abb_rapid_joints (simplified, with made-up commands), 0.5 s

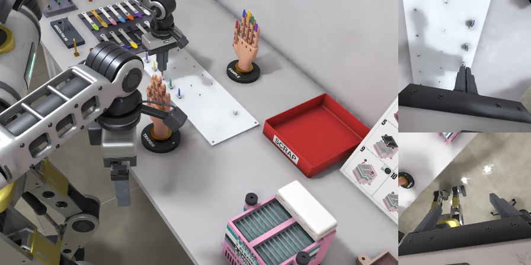R joints -6 122 36 121 -48 94 -135, 296 -274 1157, 0 0 -100, 0 -100 0, 110. L joints 99 73 -118 107 -93 70 -29, 390 369 862, 0 0 -100, -89 -45 0, 1. Torso joints 409. Base. Camera 334 -767 1758, 11 68 -72, 99 -10 6
T_ROB_R: MoveAbsJ [-6.2,122.4,36.5,121.1,-47.8,94.4,-134.6], v10, fine, tool0;
T_ROB_R: g_MoveTo 110.0;
T_ROB_L: MoveAbsJ [98.8,73.3,-118.2,106.9,-93.5,70.3,-29.4], v10, fine, tool0;
T_ROB_L: g_MoveTo 0.8;
Set_torso [409.1];
Set_base [0.0,0.0,0.0];

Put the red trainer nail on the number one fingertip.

T_ROB_R: MoveAbsJ [-6.1,122.5,36.6,120.9,-47.6,94.6,-134.7], v10, fine, tool0;
T_ROB_L: MoveAbsJ [108.6,67.9,-114.7,120.3,-87.7,80.2,-12.3], v300, fine, tool0;
T_ROB_L: g_MoveTo 0.2;
Set_torso [407.7];
Set_base [-0.1,-0.1,0.0];
